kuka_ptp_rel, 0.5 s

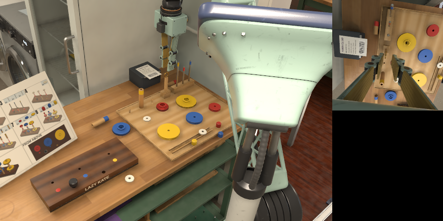R joints 22 36 84 1 60 67, 812 -312 191, -1 2 -100, -100 0 1, 26. Torso joints 22. Base. Camera -236 603 1012, 59 -52 -62, -64 -77 4

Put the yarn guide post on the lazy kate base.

PTP_REL {A1 0.09, A2 0.22, A3 -0.11, A4 0.17, A5 -0.08, A6 -0.23}
